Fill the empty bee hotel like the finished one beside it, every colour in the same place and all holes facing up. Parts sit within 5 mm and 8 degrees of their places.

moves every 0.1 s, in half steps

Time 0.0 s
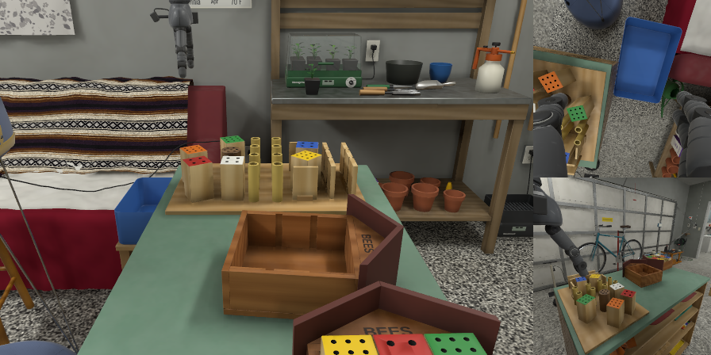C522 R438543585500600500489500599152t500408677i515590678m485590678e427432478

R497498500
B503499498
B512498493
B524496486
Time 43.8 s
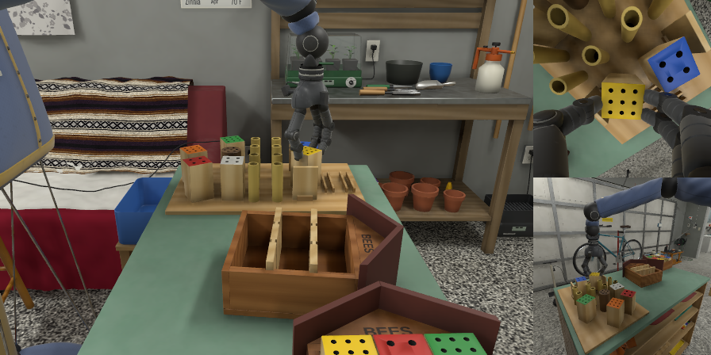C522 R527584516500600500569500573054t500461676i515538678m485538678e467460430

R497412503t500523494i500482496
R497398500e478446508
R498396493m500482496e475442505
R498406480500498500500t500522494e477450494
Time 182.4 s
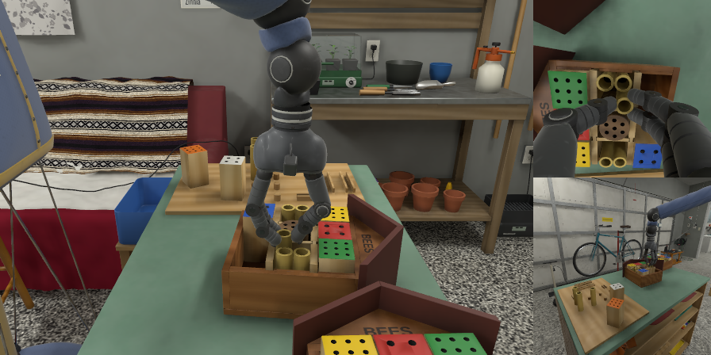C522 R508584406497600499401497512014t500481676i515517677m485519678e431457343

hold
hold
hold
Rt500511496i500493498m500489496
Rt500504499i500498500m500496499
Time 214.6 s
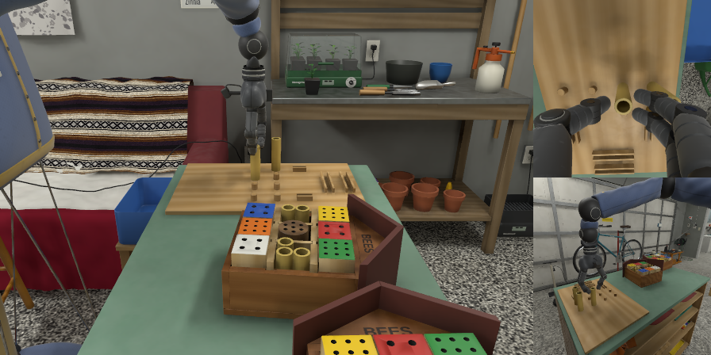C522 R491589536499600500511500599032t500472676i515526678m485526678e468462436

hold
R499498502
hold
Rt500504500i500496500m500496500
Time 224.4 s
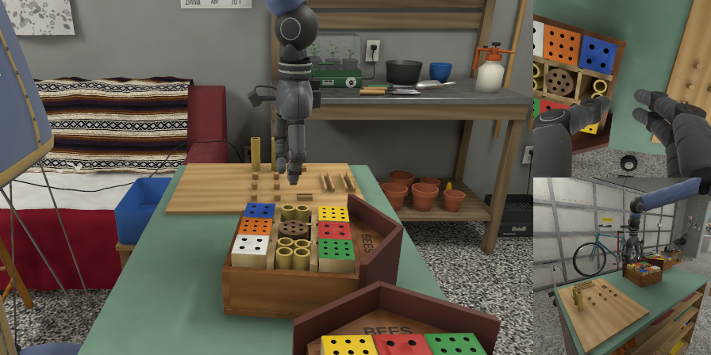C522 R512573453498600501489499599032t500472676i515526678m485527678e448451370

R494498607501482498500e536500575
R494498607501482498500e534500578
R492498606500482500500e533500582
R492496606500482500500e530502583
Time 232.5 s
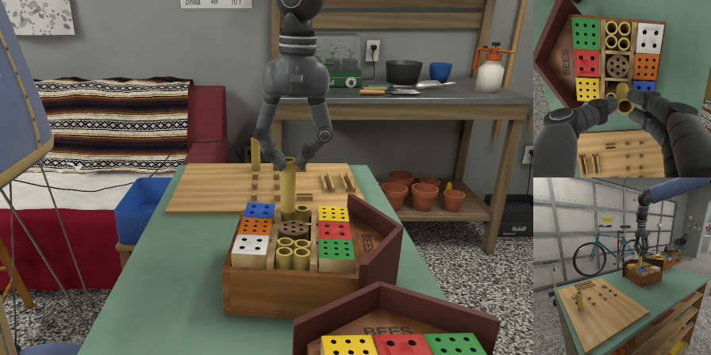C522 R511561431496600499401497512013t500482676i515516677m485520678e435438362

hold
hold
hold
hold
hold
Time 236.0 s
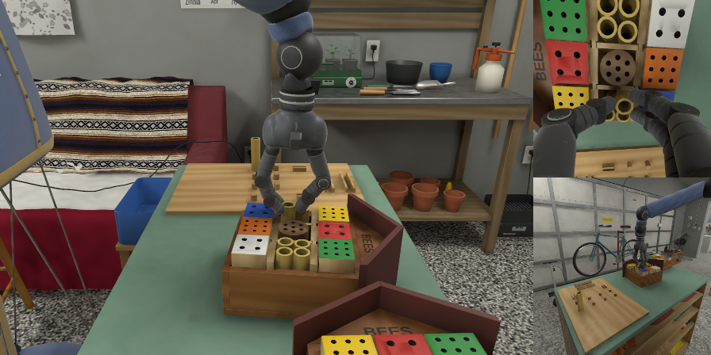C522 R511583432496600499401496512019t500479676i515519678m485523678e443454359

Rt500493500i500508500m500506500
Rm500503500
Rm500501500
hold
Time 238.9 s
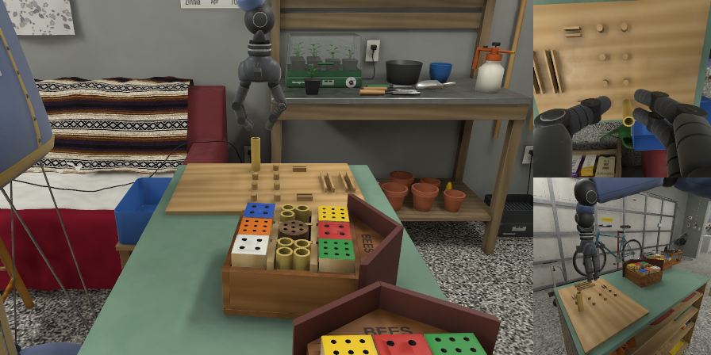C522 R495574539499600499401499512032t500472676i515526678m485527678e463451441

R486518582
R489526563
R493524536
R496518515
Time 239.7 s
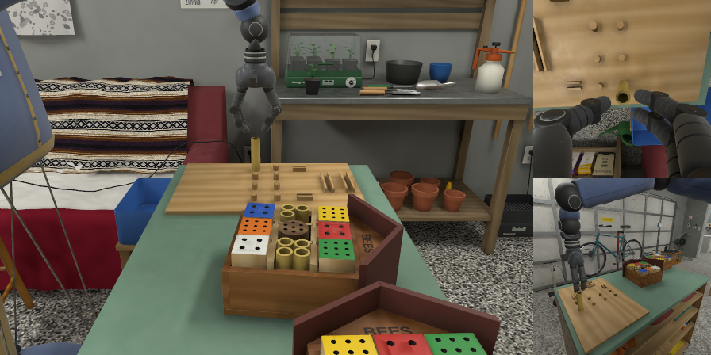C522 R492580553500600499401500512032t500472676i515526678m485527678e464457454

hold
R499498502
hold
R498498499
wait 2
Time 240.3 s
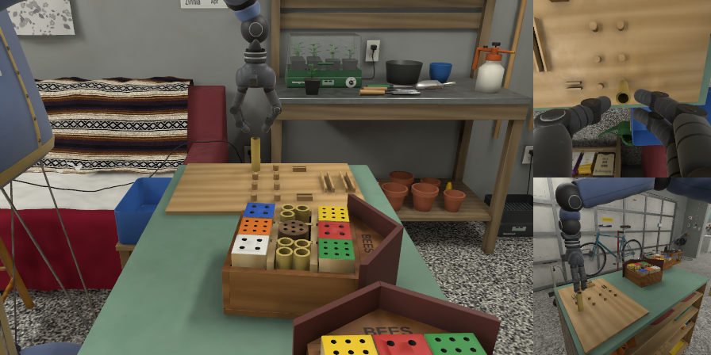C522 R493580553500600499401500511032t500472676i515526678m485527678e464457454

hold
R499506502
R499514502
R500526500
R500532500e507522504
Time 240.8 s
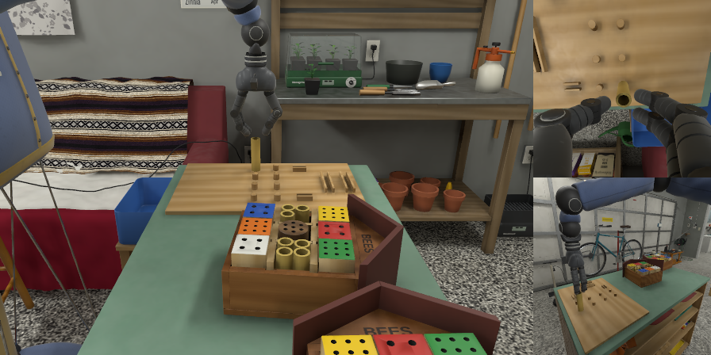C522 R493584553500600499401500511032t500472676i515526678m485527678e465459454

R497530500e506518505
R496520502
hold
R499500502
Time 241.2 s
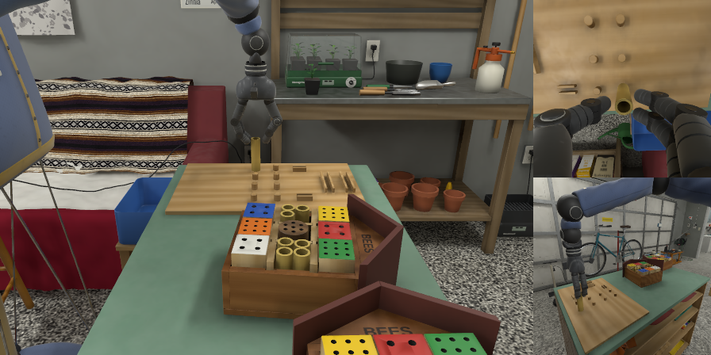C522 R493589553500600499401500511032t500472676i515526678m485527678e466461455

hold
hold
Rt500503500i500497500m500496500
Rt500506500i500494500m500494500
Rt500507498i500495499m500494498
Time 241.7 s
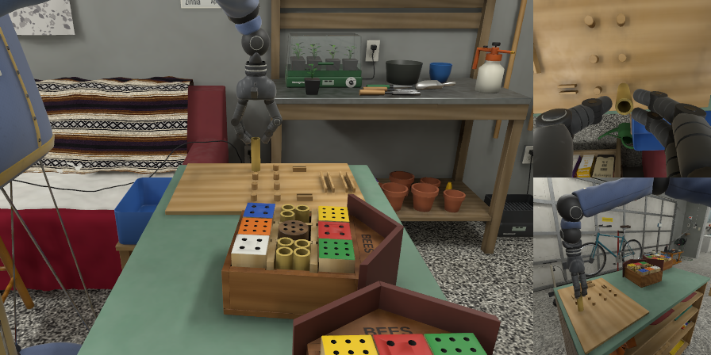C522 R493589553500600499401500511029t500474676i515525678m485525678e466461455

Rt500502500i500499500m500497500
Rt500503501i500497501m500496501
Rm500497501
Rt500503500i500496500m500496500
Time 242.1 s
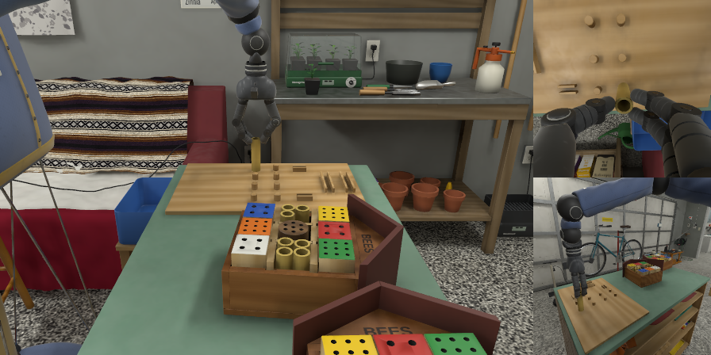C522 R493589553500600499401500511020t500479676i515521678m485521678e466461455

Rt500507497i500495498m500494497
Rt500516493i500489495m500487495
Rt500521490i500486494m500483493
R497496500t500515494i500491497m500486495
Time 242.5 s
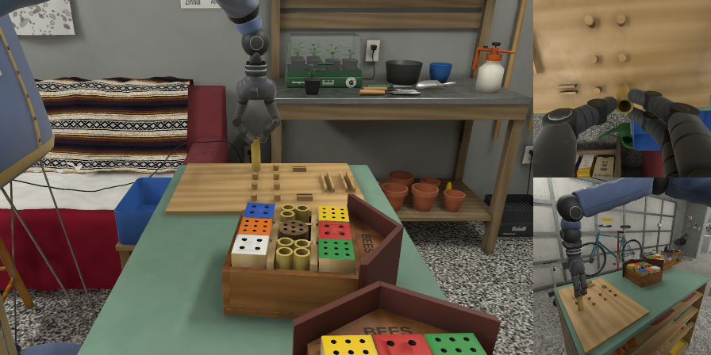C522 R493589553500600499401500511014t500481676i515517677m485519678e466461455

R497486500t500516494i500490497m500484495
R497474500t500516493m500484494
R499452502i500489496
R498430499
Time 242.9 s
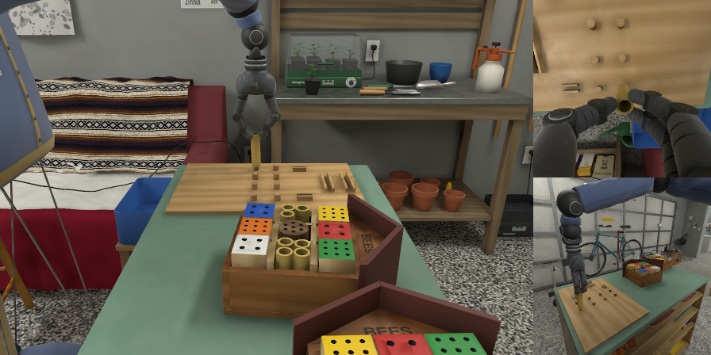C522 R493583553500600499401500512014t500482675i515517677m485519678e465458454

R499410489t500515494i500491497m500485495
R503400474e478442471
R509406452e479442451
R512424429t500517493i500489496m500483493e484454435
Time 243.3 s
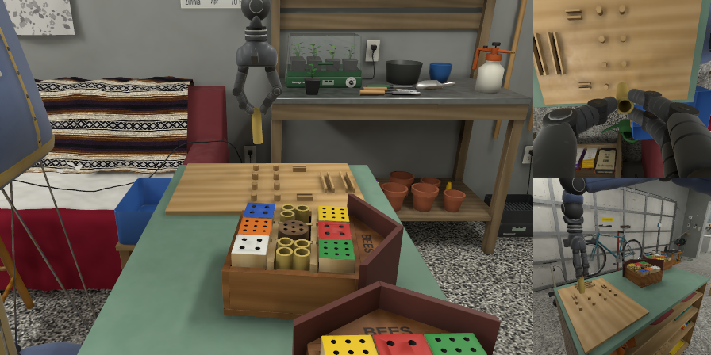C522 R494564547500600499401500511014t500482675i515517677m485519678e460446447

R519450409t500519492i500487495m500481493e493470421
R522474399500500503500m500481492e497484414
R521490395t500517493i500489496m500483493
R521496395499500502500t500512495i500493497m500486495
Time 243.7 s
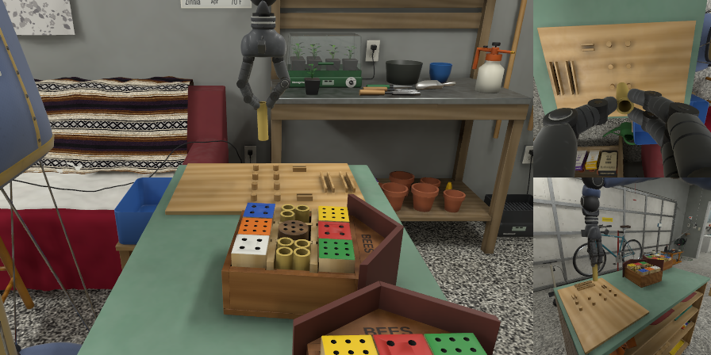C522 R499557525499600500401499511014t500482675i515517677m485519678e458441427

R519496396
R519498396i500493498e489496420
R521498395e485496422
R521498395499500502500e486500423
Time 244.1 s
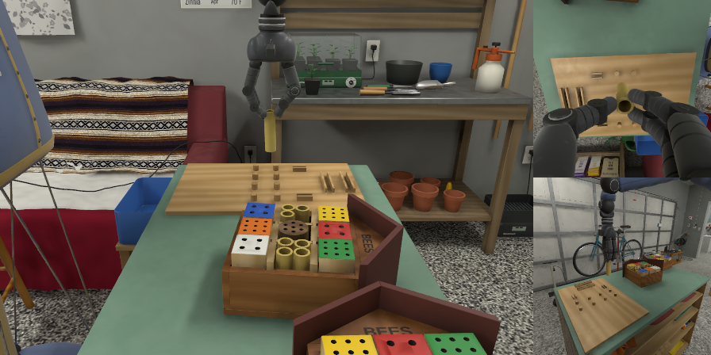C522 R503557502499600500401499511014t500482675i515517677m485519678e455439408

R521498395e485504425
R521496395e482504428
R519498396e481504429
R521496397499500502500e480504434
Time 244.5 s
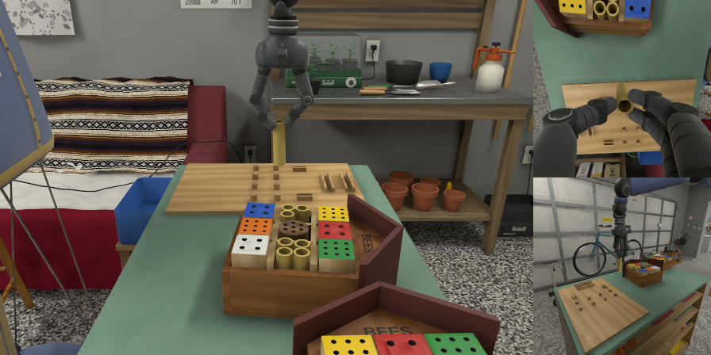C522 R508557481498600500401498511014t500482675i515517677m485519678e451439390

R522498396e479506435
R522498396e477508437
R521496395e475506440
R519496396e477506444
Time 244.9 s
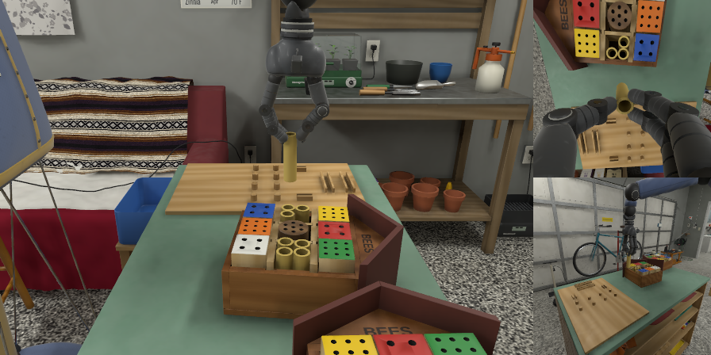C522 R513557455497600499401497511014t500482675i515517677m485519678e445440376

R517498402e480510449
R516500409497500500500e482510456
R515504426t500513495i500492497e486512467
R512506445e491510477
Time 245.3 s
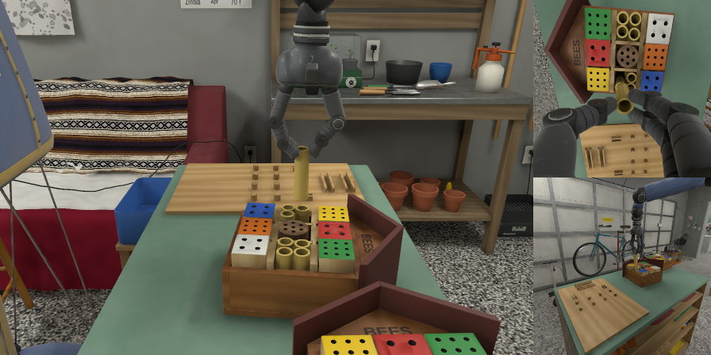C522 R517558435497600499401497511014t500482675i515517677m485519678e440441365

R504512470t500512496i500493498
R501516490
Rt500512495
R497502503i500494498m500487495
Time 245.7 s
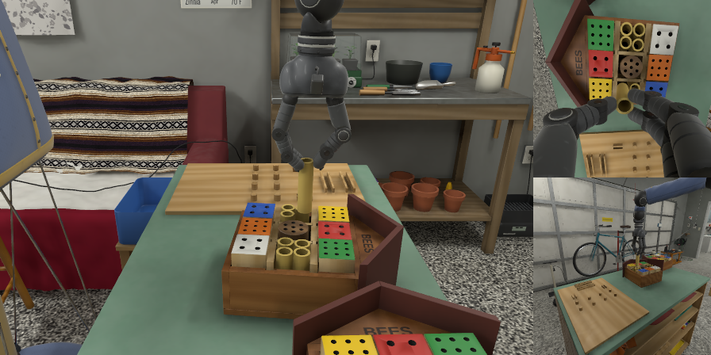C522 R518561430497600499401497511014t500481676i515517677m485519678e439443363

Rt500511495i500495498
Rt500510496m500488495
hold
hold
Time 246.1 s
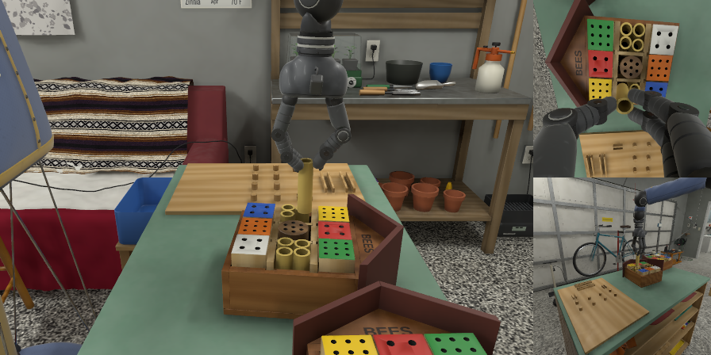C522 R518561430497600498401497511014t500481676i515517677m485519678e439443363

R497496503t500512495i500494498m500487495
R496496505
hold
R497496503
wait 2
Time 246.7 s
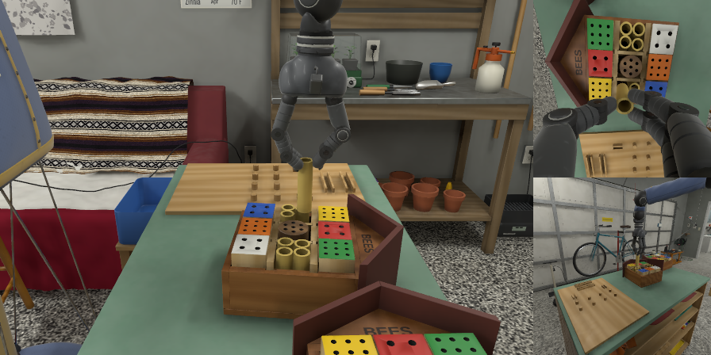C522 R518561431497600498401497511014t500481676i515517677m485519678e439443363

R497502500
R496504499
R496504499
R497502500
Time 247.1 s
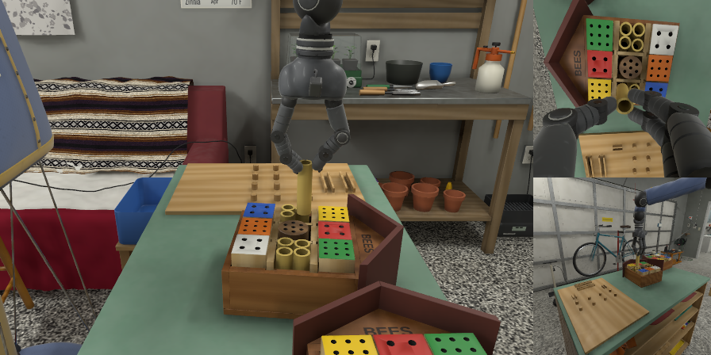C522 R518562430497600498401497511014t500481676i515517677m485519678e440444363

R499504502t500513495i500493498m500486495
R497506503
R495508506
R492508509
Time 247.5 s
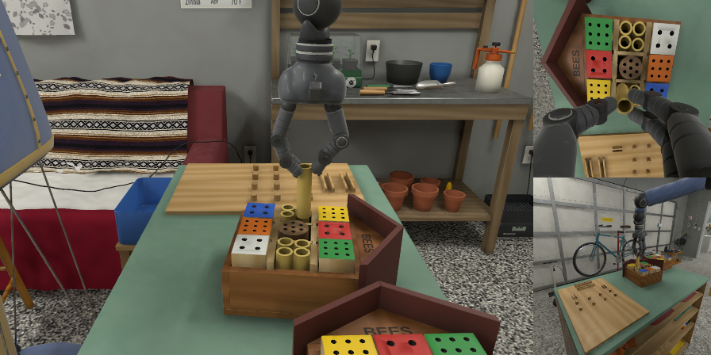C522 R518564430497600498401497511014t500482676i515517677m485519678e440445363

R494510508
R496514505
R500522503
R502530501
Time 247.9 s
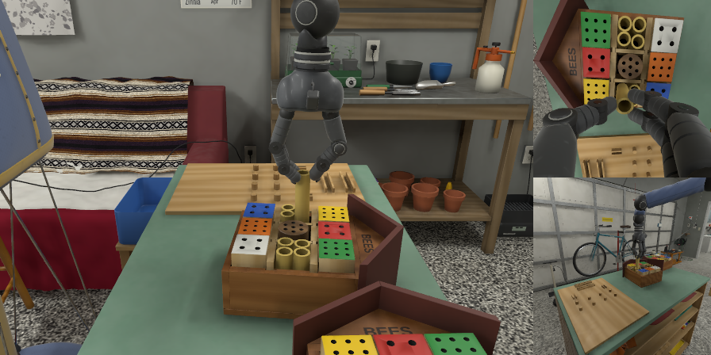C522 R517568431497600498401497511014t500482676i515517677m485519678e441447363

R503538503499500502500
R503542503e520520514
R500540503e518520510
R499536502498500499500
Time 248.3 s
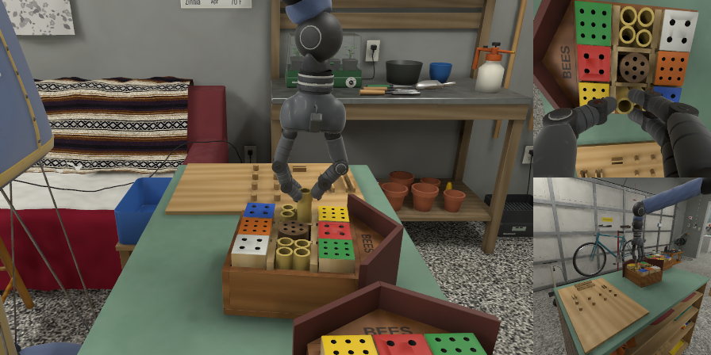C522 R518576431496600498401496511014t500482676i515517677m485519678e445451364

R497528500t500512495i500494498
R497518500
R497508500
R497500503
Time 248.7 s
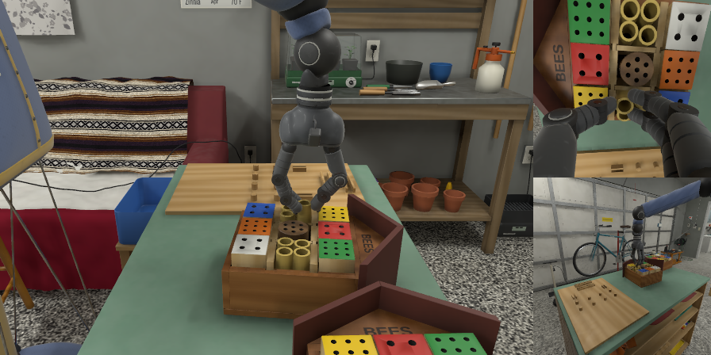C522 R518582431496600497401497511014t500481676i515517677m485519678e446454364

hold
hold
Rt500509496i500496498m500489496
Rt500503499i500498500m500496499
Rt500499500i500501500m500501500
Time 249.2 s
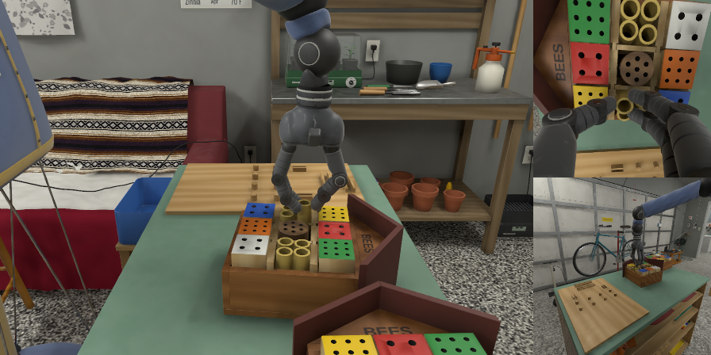C522 R518582431496600497401497511015t500481676i515517677m485519678e446454364

Rt500498500i500502500m500502500
Rt500497500i500504500m500503500
Rt500497500i500504500m500504500
hold
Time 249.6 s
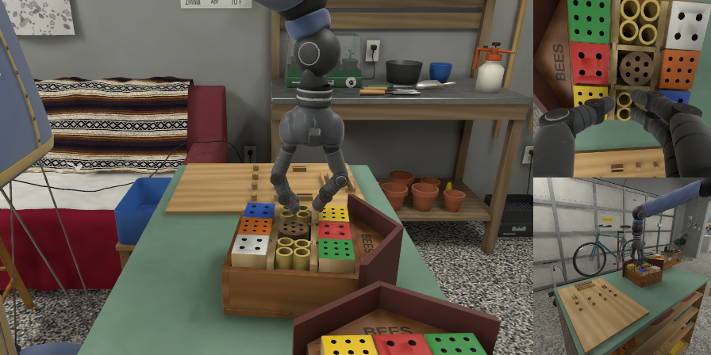C522 R518582431496600497401497511023t500477676i515522678m485524678e446454364

Rt500498500i500503500m500502500
Rt500498500
R499488502t500498500i500502500
R499474502
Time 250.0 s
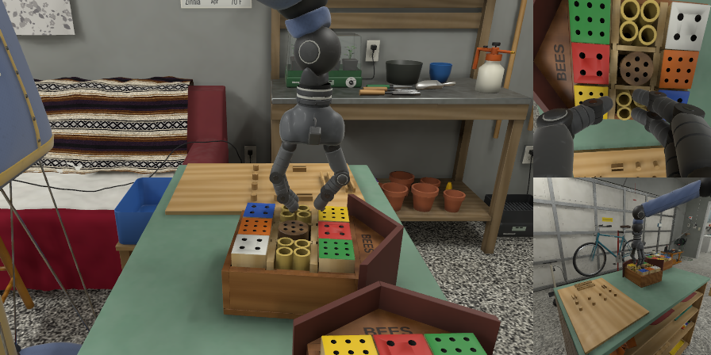C522 R518581431496600497401497511027t500475676i515524678m485525678e446453364

R496450505
R492432509
R485418527
R473416548e489456525
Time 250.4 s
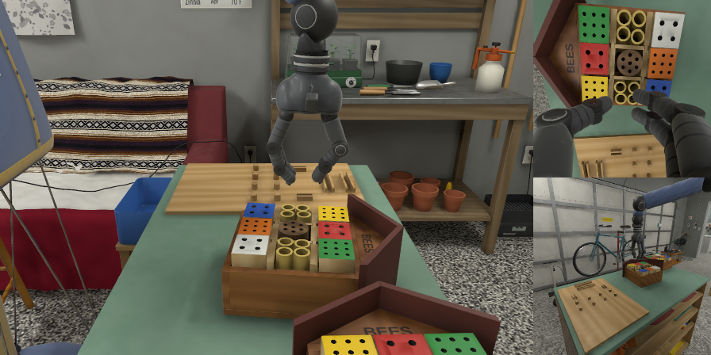C522 R516566435497600497401497511028t500474676i515525678m485525678e443447364

R464432571e496460536
R455452585e506474539
R451470592e513484540
R451478592e517490543
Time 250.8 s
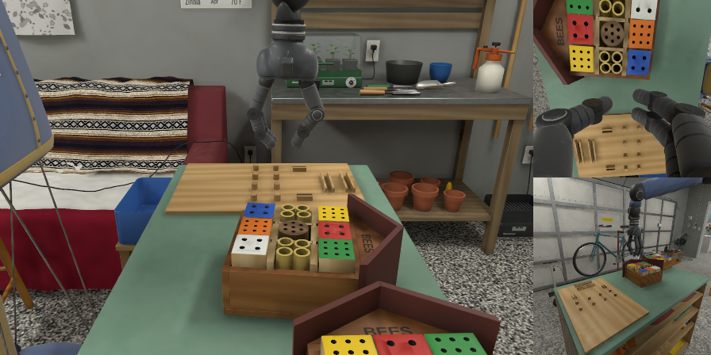C522 R507557453497600497401497511028t500474676i515525678m485525678e443439372

R456484583e516494540
R463486569e513496534
R473488548
R483492530
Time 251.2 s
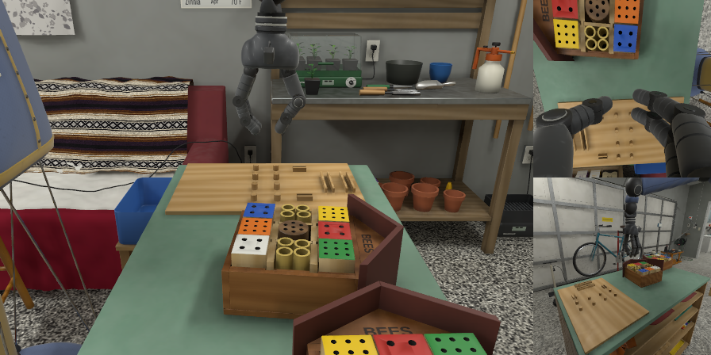C522 R500555466497600497401497511028t500474676i515525678m485525678e445437380

R491496514
hold
hold
hold
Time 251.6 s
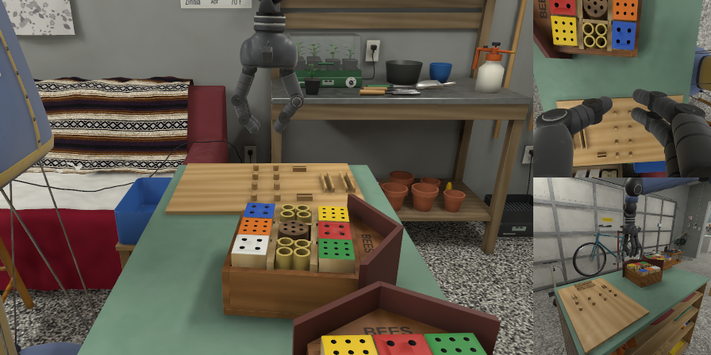C522 R500555466496600497401497511028t500474676i515525678m485525678e445437380

R497496503
hold
hold
hold
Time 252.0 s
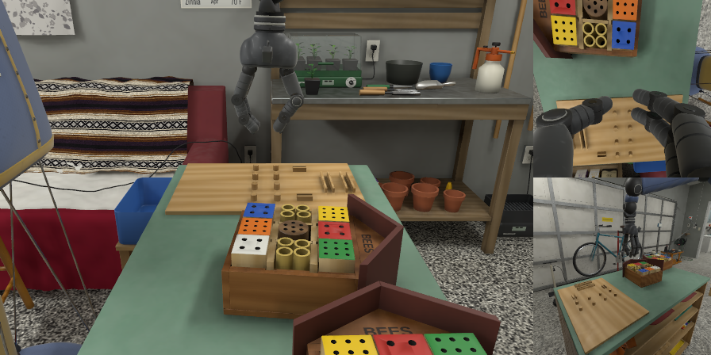C522 R500555467496600497401497511028t500474676i515525678m485525678e445437380

hold
hold
hold
hold
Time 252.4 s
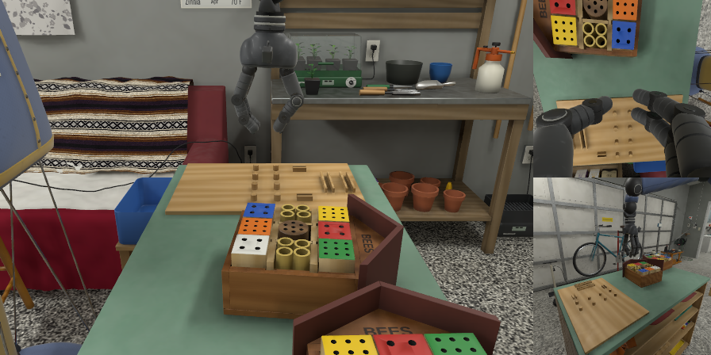C522 R500555467496600497401497511028t500474676i515525678m485525678e445437380

done
